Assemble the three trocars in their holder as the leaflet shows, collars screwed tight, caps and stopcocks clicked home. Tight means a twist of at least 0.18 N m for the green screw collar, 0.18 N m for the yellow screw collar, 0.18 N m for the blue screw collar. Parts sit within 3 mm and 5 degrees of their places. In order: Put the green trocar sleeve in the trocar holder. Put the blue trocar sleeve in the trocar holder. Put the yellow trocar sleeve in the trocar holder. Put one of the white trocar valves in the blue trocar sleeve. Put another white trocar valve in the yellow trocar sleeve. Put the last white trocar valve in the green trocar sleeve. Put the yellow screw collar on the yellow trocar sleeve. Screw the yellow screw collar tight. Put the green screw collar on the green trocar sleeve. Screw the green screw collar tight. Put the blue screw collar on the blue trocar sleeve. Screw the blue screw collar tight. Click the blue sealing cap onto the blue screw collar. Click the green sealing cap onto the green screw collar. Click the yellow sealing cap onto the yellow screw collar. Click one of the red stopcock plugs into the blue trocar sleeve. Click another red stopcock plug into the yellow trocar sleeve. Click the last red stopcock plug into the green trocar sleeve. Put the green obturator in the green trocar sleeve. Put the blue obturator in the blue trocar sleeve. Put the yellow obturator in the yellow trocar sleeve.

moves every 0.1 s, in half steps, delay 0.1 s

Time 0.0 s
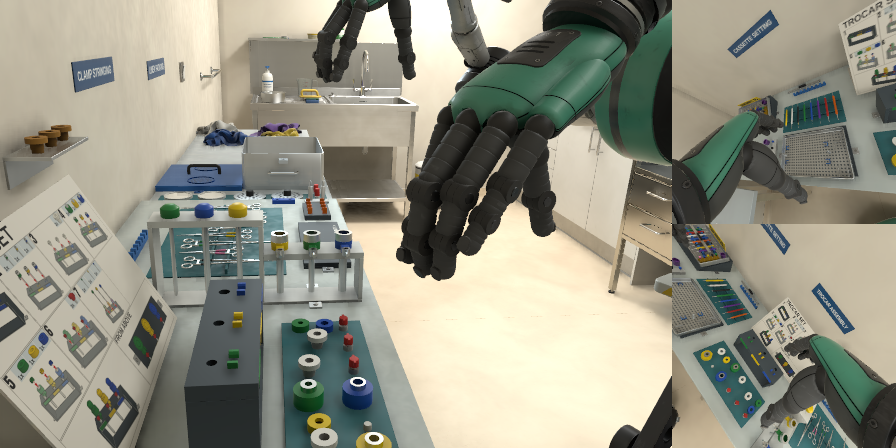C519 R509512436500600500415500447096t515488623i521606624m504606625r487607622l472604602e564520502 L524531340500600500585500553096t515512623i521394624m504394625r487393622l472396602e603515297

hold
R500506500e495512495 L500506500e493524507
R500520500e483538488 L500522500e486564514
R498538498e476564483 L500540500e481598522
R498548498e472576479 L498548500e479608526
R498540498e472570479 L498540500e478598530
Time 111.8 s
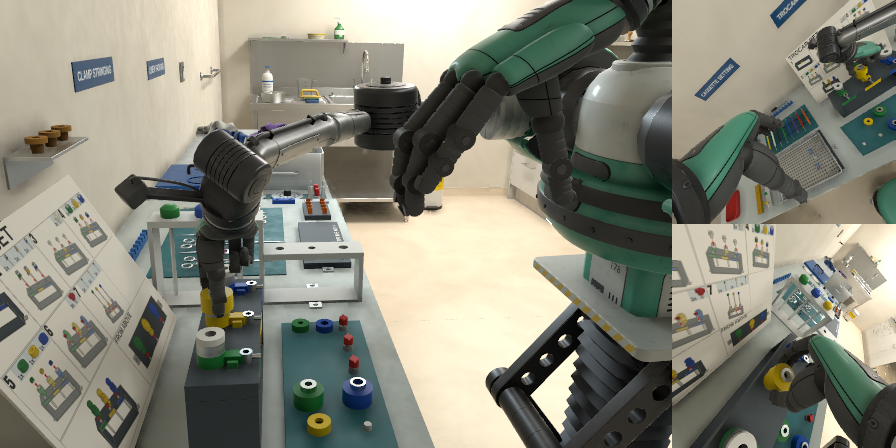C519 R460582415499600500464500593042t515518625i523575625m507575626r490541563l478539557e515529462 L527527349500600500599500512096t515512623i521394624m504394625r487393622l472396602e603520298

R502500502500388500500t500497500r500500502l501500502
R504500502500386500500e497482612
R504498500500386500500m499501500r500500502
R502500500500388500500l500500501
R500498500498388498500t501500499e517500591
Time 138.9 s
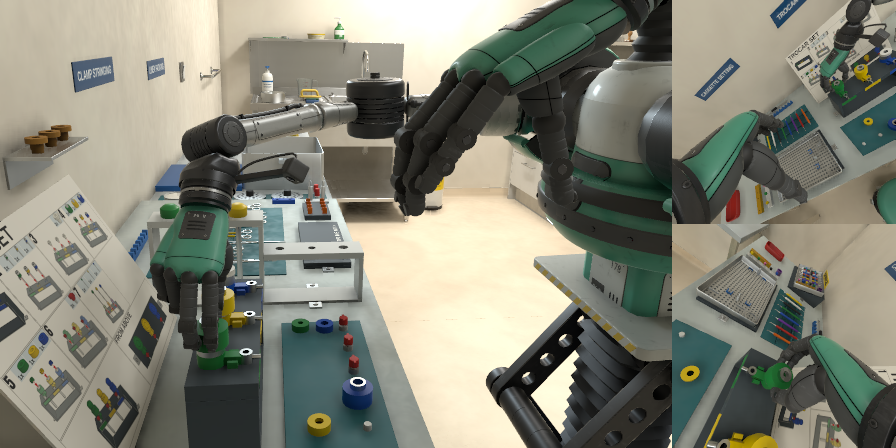C519 R463581391497600500497500400033t516523624i524571625m506571625r490543556l478542550e513529481 L527527349500600500599500512096t515512623i521394624m504394625r487393622l472396602e603520298

R500502500500520500500
R502502500498554498500e498470530
R502502502498580496500
R504502500498586498500
R502502498498586500500
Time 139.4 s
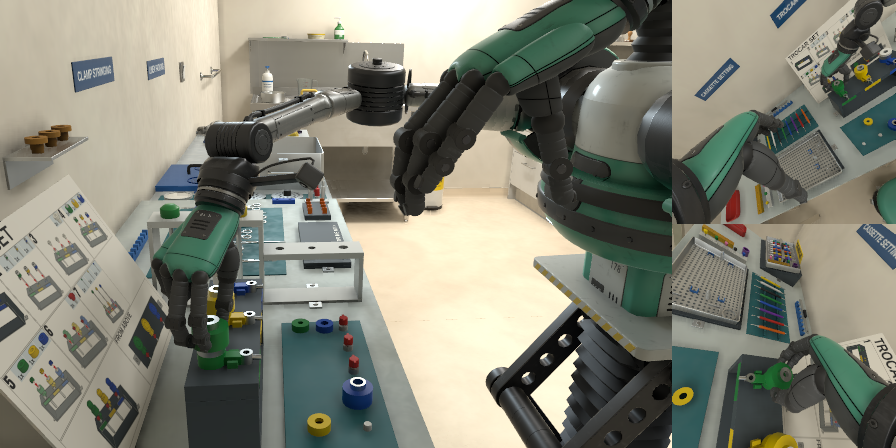C519 R463581392500600500459500409033t515523624i524571625m506571625r490543556l478542550e513523486 L527527349500600500599500512096t515512623i521394624m504394625r487393622l472396602e603520298

R502504498498588500500e502470486
R502502498500596500500e499496472
R502502498500604500500
R500502496500608500500
R500502496500610500500
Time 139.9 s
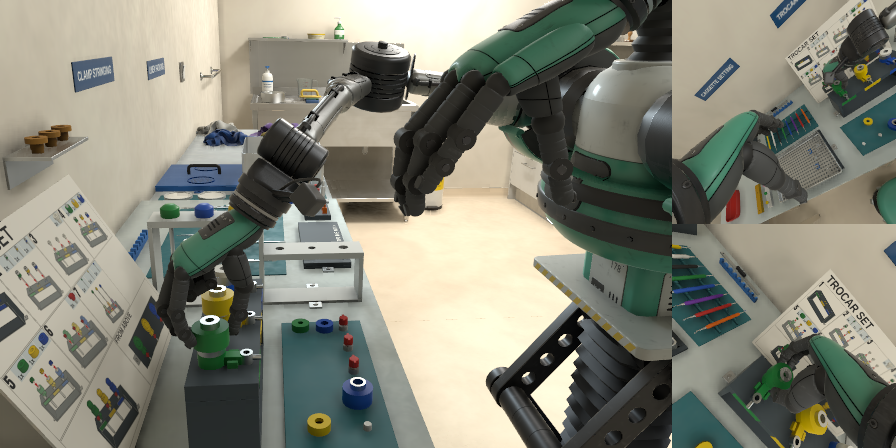C519 R463581391500600499405499468033t515523624i524571625m506571625r490543556l478542550e513517481 L527527349500600500599500512096t515512623i521394624m504394625r487393622l472396602e603520298

R498502496500612500500
R498500496500612500500e519536391
R500500496500610500500e528562386
R502502500502592500500
R504504502502552498500
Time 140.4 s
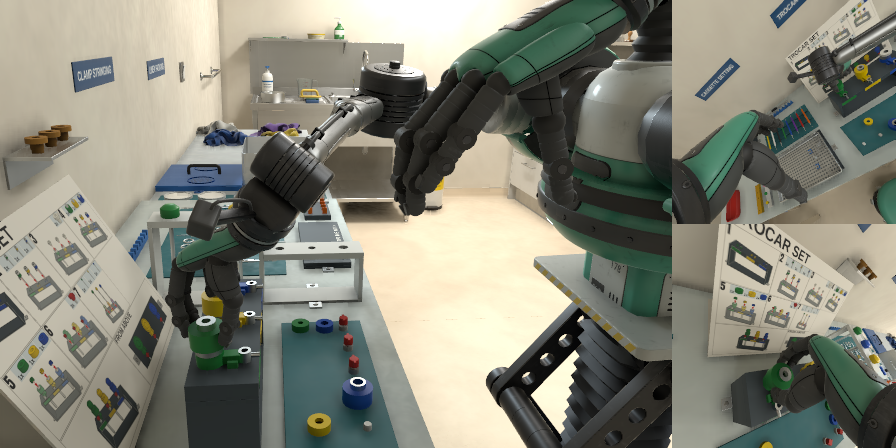C519 R463581391498600499419499559033t515523624i524571625m506571625r490543556l478542550e517523457 L527527349500600500599500512096t515512623i521394624m504394625r487393622l472396602e603520298

hold
hold
hold
hold
Rt502516496i498491498m500493498
R500502500500498500500t500501500i500499500m500499500
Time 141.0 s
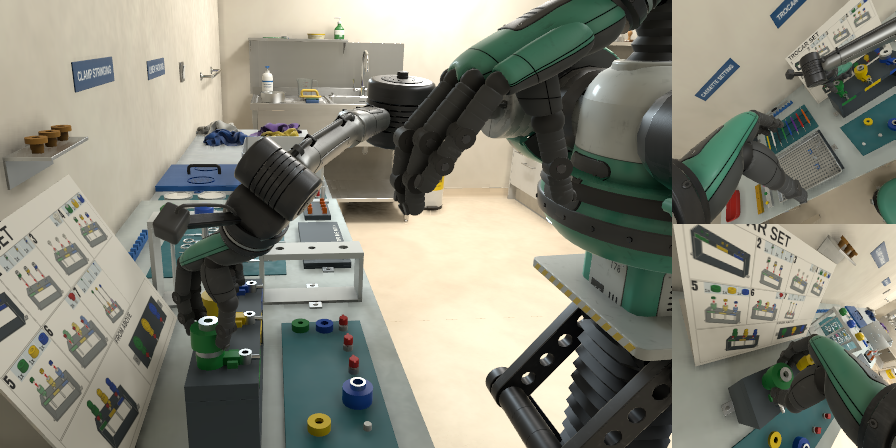C519 R463581391499600500428499570033t515523624i524571625m506571625r490543556l478542550e520526450 L527527349500600500599500512096t515512623i521394624m504394625r487393622l472396602e603520298

R500502500500492500500t500499500i500501500m500501500
R500502500500484500500t500499500i500502500m500502500
R500502500500468500500t500499500i500502500m500502500
R500502500500448498500t500498500i500502500m500502500e479506562
R500500502500418498500t500493500i499506500m501507500r500499502l500499501e473516593
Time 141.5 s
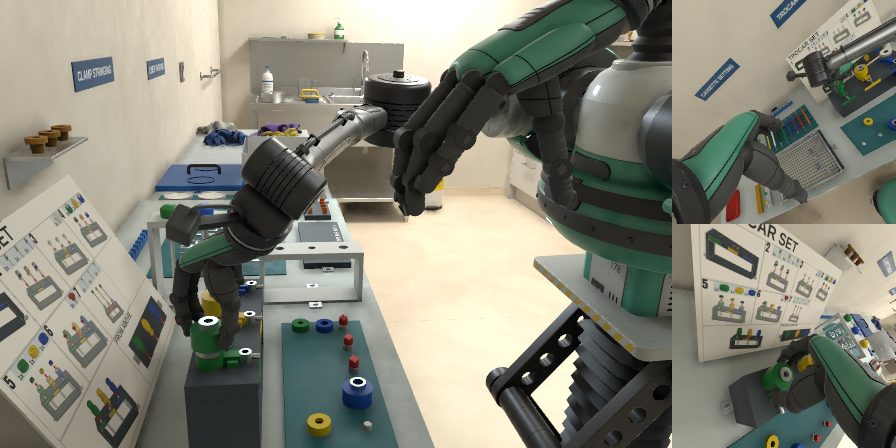C519 R463582391498600500421499561038t515520624i525574626m506573625r490543556l478542550e518526454 L527527349500600500599500512096t515512623i521394624m504394625r487393622l472396602e603520298

R500498502500394500500i499505500m501507500r500498506l501498505
R500498502498380500500t500496500m500504500r500499504l500498504
R502500502500378500500r501498504l501499506e491504608
R502498502500384500500m500499500r500499505
R500498500500390500500l501499504
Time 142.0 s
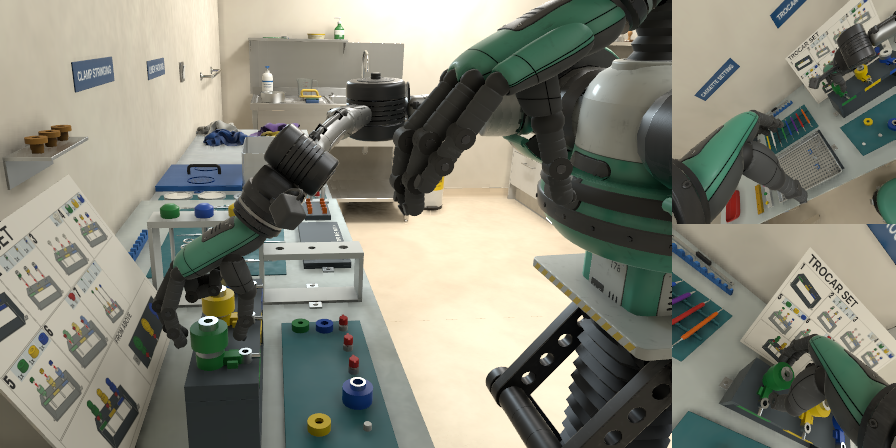C519 R463582391500600500403500476050t515514624i524579626m506580625r490541561l478540555e513529479 L527527349500600500599500512096t515512623i521394624m504394625r487393622l472396602e603520298

R500498500498396498500r500501503l500500502
R498498502498400498500r500500502
R496498502498404500500l500500501
R498498500498406500500r500500501
R498500500498406500500
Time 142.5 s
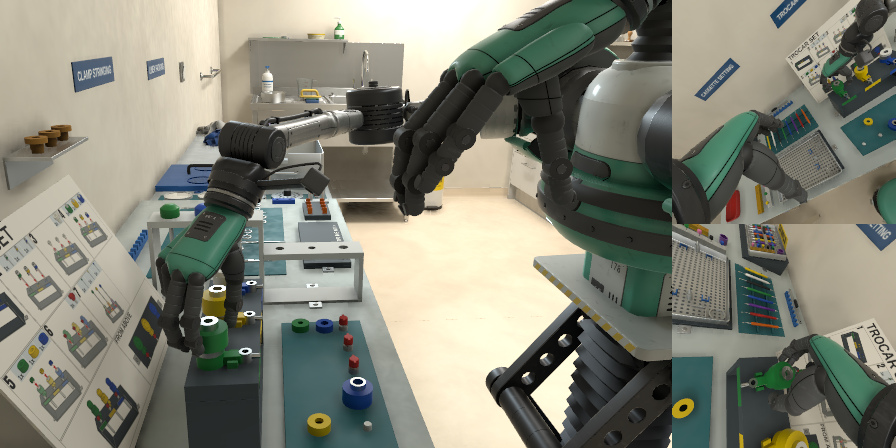C519 R463582392500600501459500409050t515514624i524579626m506579625r490540566l478539559e513533487 L527527349500600500599500512096t515512623i521394624m504394625r487393622l472396602e603520298

R500500498498424500500
R502500498498458500500
hold
hold
hold
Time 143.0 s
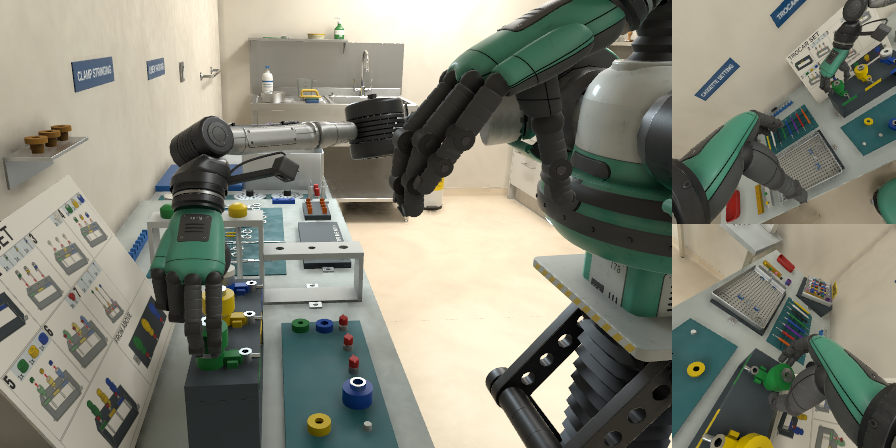C519 R463581391500600499509499400050t515514624i524579626m506579625r490540566l478539560e514537477 L527527349500600500599500512096t515512623i521394624m504394625r487393622l472396602e603520298

hold
R498500500502502500500t500503500i500497500m500498500
Rt500505500i500495500m500495500
R500500500500502500500t500505500i500494500
R502498500500506500500t500504500i500495500m500495500e499494510
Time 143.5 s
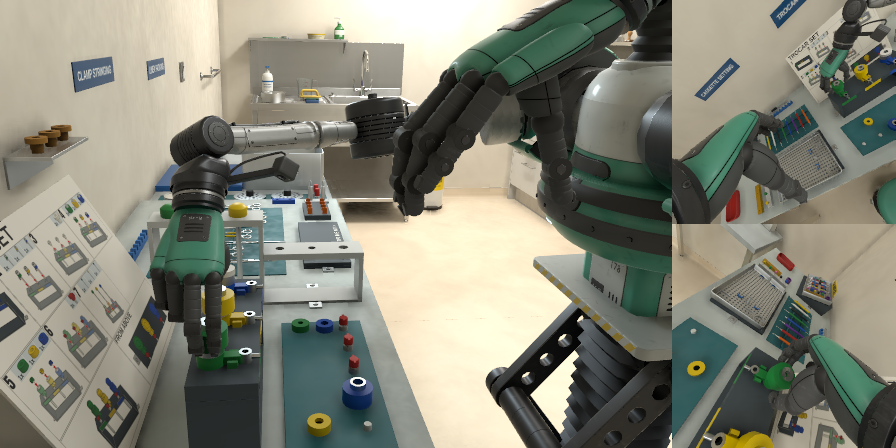C519 R463582391500600500508500400046t515516624i524577626m506577625r490540566l478539560e514537477 L527527349500600500599500512096t515512623i521394624m504394625r487393622l472396602e603520298

R502498500500518500500t500501500i500499500m500500501e498492520
R500498502500536500500t501512498i499494499m500495499r500500499l501500499
R500500500500560500500t502526493i499487497m499488496r500500497l501500497
R500500500500580500500t503535488i498481495m499482494
R500500500500590502500t503529491i498484496m499485495r500500497l501500497
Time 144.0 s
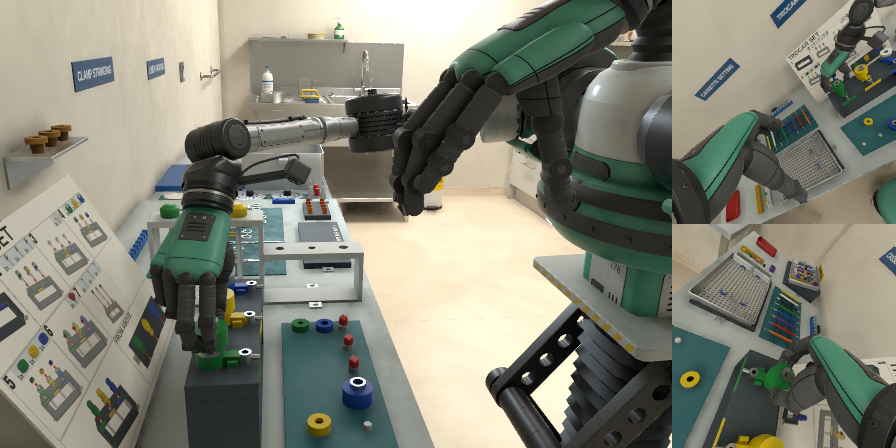C519 R463582391500600500483500401035t515522624i524571625m506573625r490540565l479539559e513535483 L527527349500600500599500512096t515512623i521394624m504394625r487393622l472396602e603520298

R500500500498592502500t502524493i498486496m500487496r500500497l501500497
R500500500498596500500t502516496i499490498m500491498
R500500500498602500500t501511498i499493499m500494499r500500497l500500498
R500500498500606500500t501508499i499495499m500495499r500500497l500500498
R500500498500608500500t501506499i499496499m500496499l500500498
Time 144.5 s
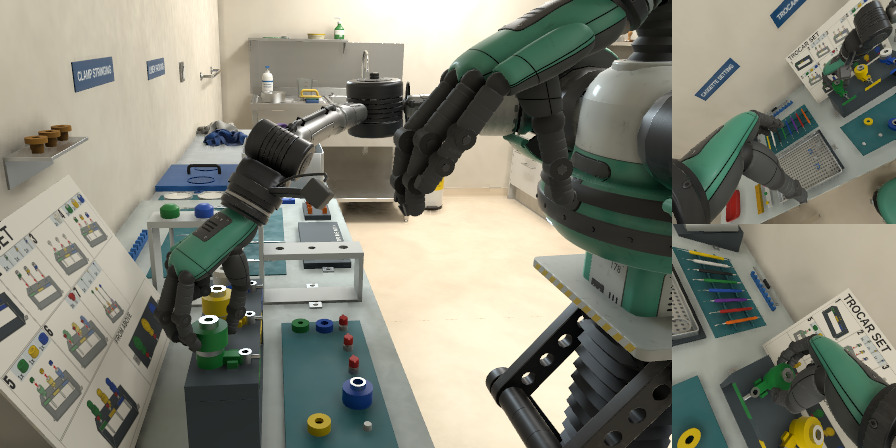C519 R463582391500600499417499445034t515523624i524571625m506573625r490540561l479539555e513529486 L527527349500600500599500512096t515512623i521394624m504394625r487393622l472396602e603520298

R498502500500608500500t501504499i499497499m500497499r500501498l500501498
R500502500500608500500t501504500r500502500l500501500e512498403
R500500500500608500500t501504500i500498500m500498500
R500500498500608500500t501508499i500496500m500497499
R502502500500588498500t502511498i499495499m500495499r499501499l500501500
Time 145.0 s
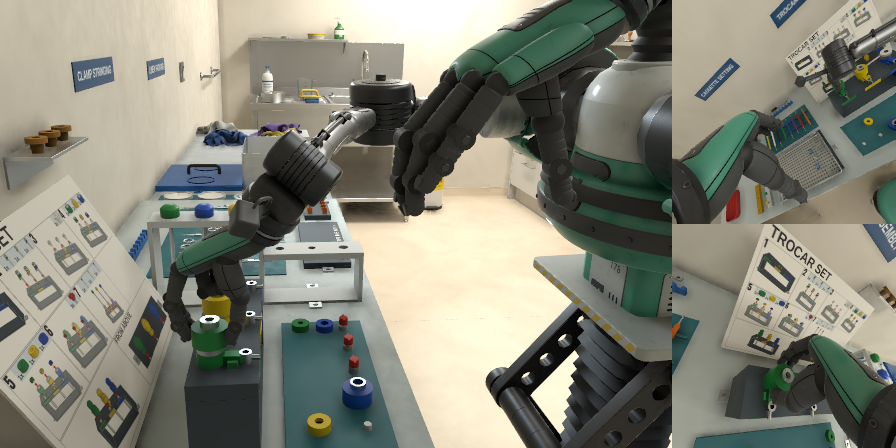C519 R463581391499600499406499534036t514521624i524571625m506573625r491541559l479540553e515529464 L527527349500600500599500512096t515512623i521394624m504394625r487393622l472396602e603520298

R504500500502548498500t502508499i499496499m500496499l500501499
Rt501506499i499497499m500497499
R502500502500502500500t501504499m500498499
Rt501503500i500497500r500500501l500499501
Rt501504500r500499502l501499502
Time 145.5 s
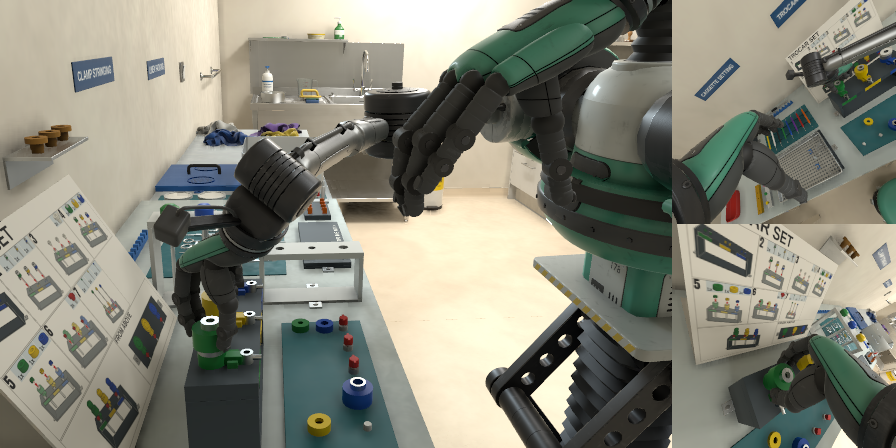C519 R463582391499600500427500569036t515521624i524571625m506573625r490542558l478541552e519530451 L527527349500600500599500512096t515512623i521394624m504394625r487393622l472396602e603520298

Rt500509498i499495499m500496499r500500501
R500500500500498500500t500505499i499497499m500498499l500501500
R500500500500496500500t500500499i500500499m500499500r500501499l500501499
R500500500500490500500t500498500i500501500m500501500r500500499
R500500500500476500500t500498500i500502500m500502500l500500499
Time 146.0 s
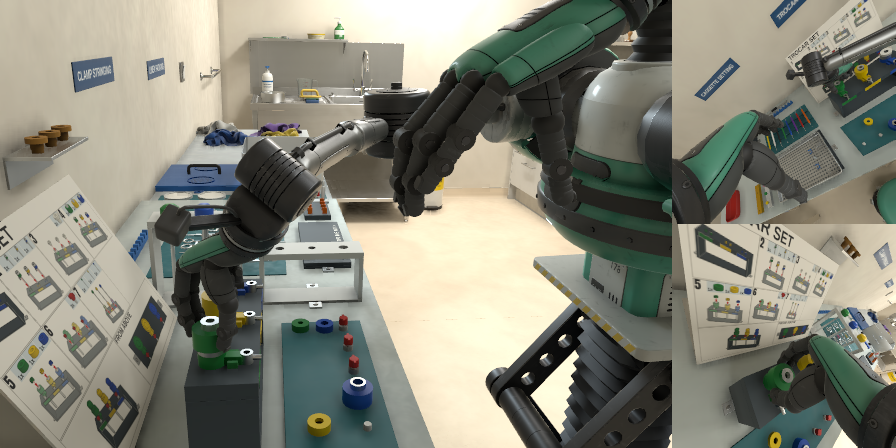C519 R463582391499600499427500568037t515521624i524571625m506573625r490542559l478541553e519530451 L527527349500600500599500512096t515512623i521394624m504394625r487393622l472396602e603520298

R500498500500454500500t500498500i500503500m500503500e479490554
R500498502500424500500t500497500i500503500m500503500
R502498502500404500500t500496500i500505500m500504500r500500502l501499502
R502500504500394500500i500504500r500500503l501498503e479494606
R500500502500392500500r500500504l500499502
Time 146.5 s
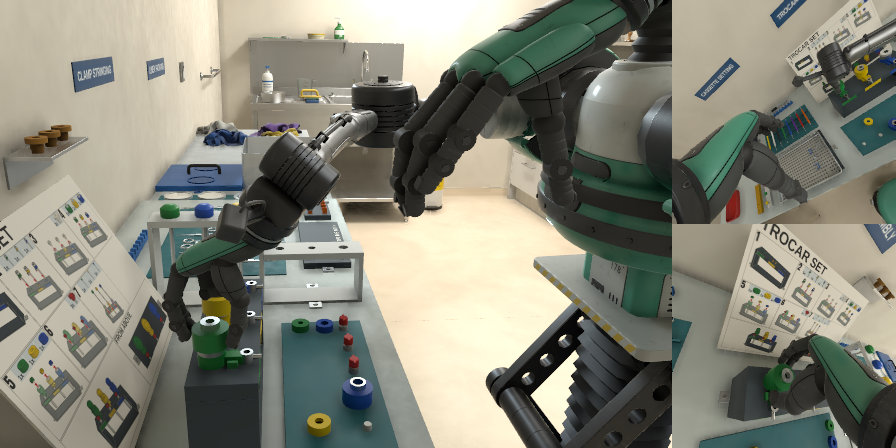C519 R463582391499600500403500525045t515517624i524576625m506577625r490542559l478541553e514529467 L527527349500600500599500512096t515512623i521394624m504394625r487393622l472396602e603520298

R500498502500392500500r500500503l500500502
R502498500498394500500l500500502e499508572
R500498500498396500500r500500502
R498498500498398500500r500500502l500500502e502506530
R498498500498402500500
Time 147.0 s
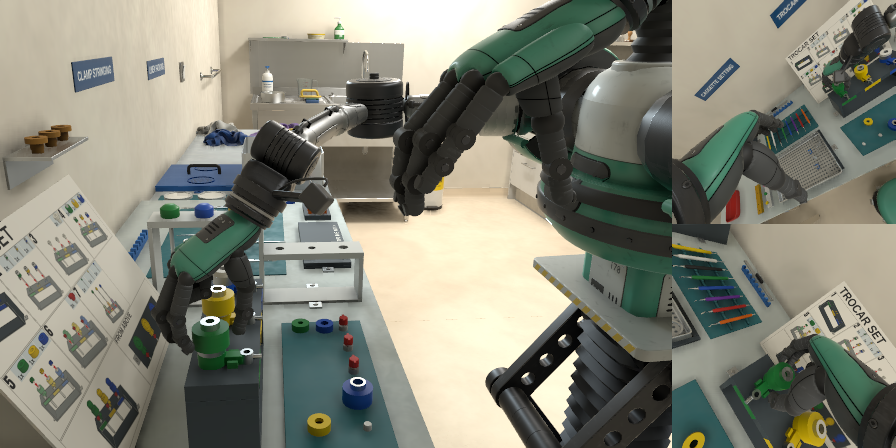C519 R464582391500600500422500437049t515515624i524578625m506578625r490542563l478540557e513530486 L527527349500600500599500512096t515512623i521394624m504394625r487393622l472396602e603520298

R496498502498406500500r500499501l501500502
R498500500500406498500r500499501
R498498500500406500500
R502498498498432500500r500499501
R502500498498468500500
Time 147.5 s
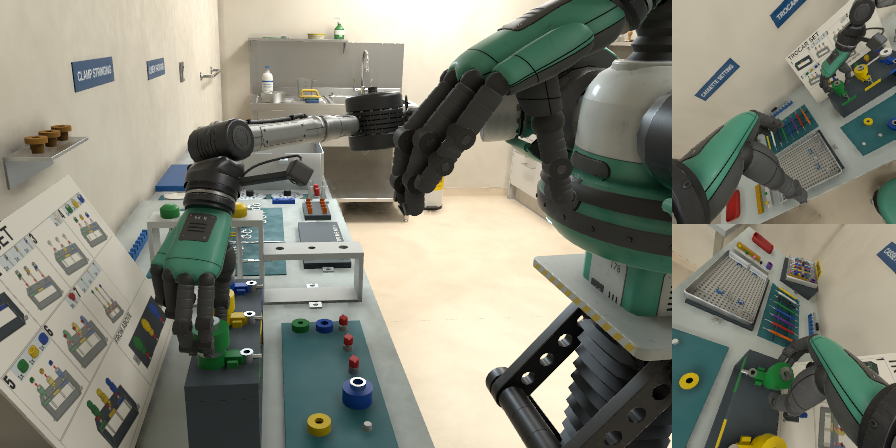C519 R463582392500600501495501400049t515515624i524578625m506578625r490541565l479539559e513535481 L527527349500600500599500512096t515512623i521394624m504394625r487393622l472396602e603520298

hold
hold
hold
hold
Rt500505500i500496500m500496500
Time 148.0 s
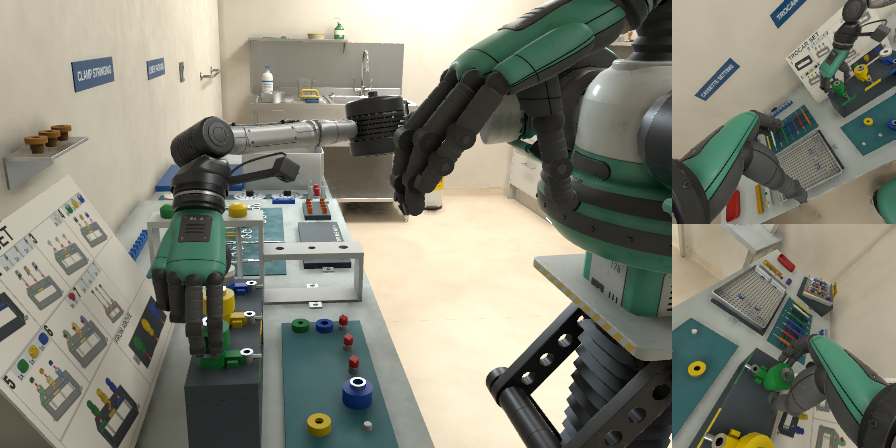C519 R463582391500600500509500400049t515515624i524578625m506578625r490540566l479539559e514536477 L527527349500600500599500512096t515512623i521394624m504394625r487393622l472396602e603520298

R498498500i500495500m500495500
R498498502500504500500
R500498502500508500500t499500500i500499500m500499500
R502500502500518500500t500512498i499494499m500495499r500500499
R502500500500534500500t502530492i498485497m499486496r500500497l500500498e498488534
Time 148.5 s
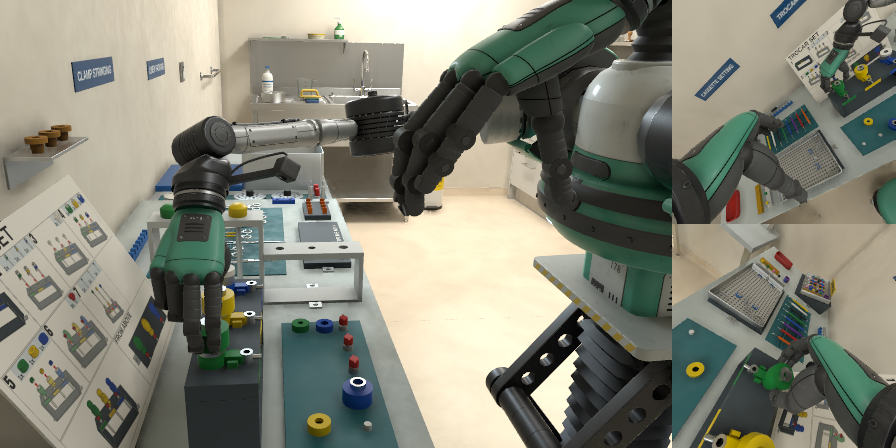C519 R463582391500600500505500400040t515519624i524574625m506574625r490540566l479539559e513536478 L527527349500600500599500512096t515512623i521394624m504394625r487393622l472396602e603520298

R500500500500558500500t505544482i498477494m499478492
R500500500500580500500t505537486i498481495m499482493r500500497l501500497
R500500500500590500500t504529490i498486496m500487495r500500497
R502500498500592500500t503520494i498490498m500491497l501501498e499476512
R500500498500596500500t502511498i499494499m500495499r500500497l500500498
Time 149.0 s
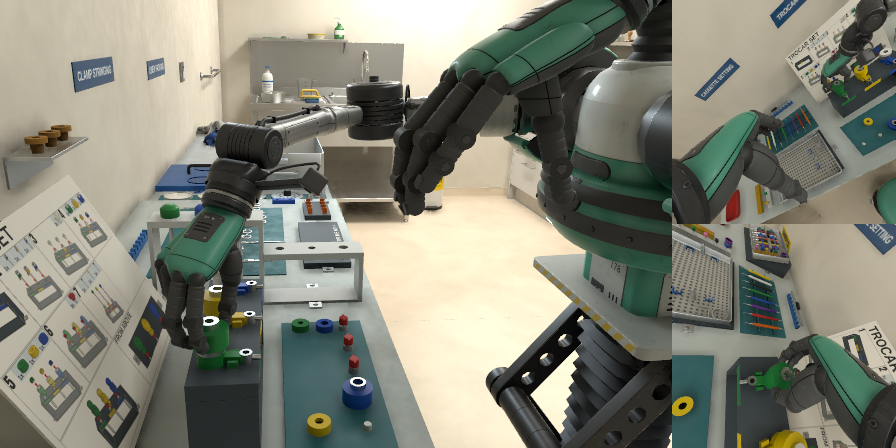C519 R463582392500600500448500415034t515524624i524572625m506572625r490540562l479540556e513531487 L527527349500600500599500512096t515512623i521394624m504394625r487393622l472396602e603520298

R500500498498602500500t502506499i499496499m500497499l500500498
R500500498498608500500t501504500i499498500m500499500r500501497l500500498
R500500498500612500500t501502500i500499500l500501498e499488421
R498500498502614500500t501503500i500498500
R498500498502614500500t501508498i500496499m500497499r500501499l500501499
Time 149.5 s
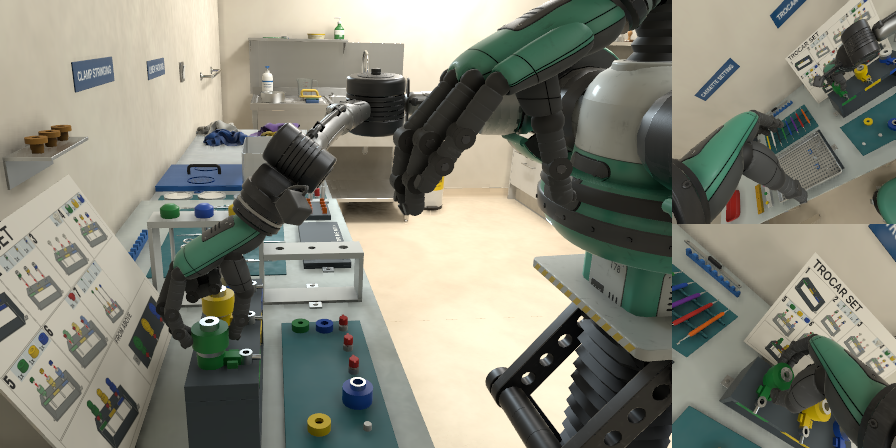C519 R463582391500600499401500489037t514521624i524573625m506573625r490541558l479541553e513527479 L527527349500600500599500512096t515512623i521394624m504394625r487393622l472396602e603520298

R500500498500612500500l500501499
R500500498500608500500t502509498r499501499e534506383
R502500500502598500500t503512498i499495499m500495499r499501499
R502498500502564498500t504518496i499492499m500493498
Rt504519496m500492498r500501499l500500499
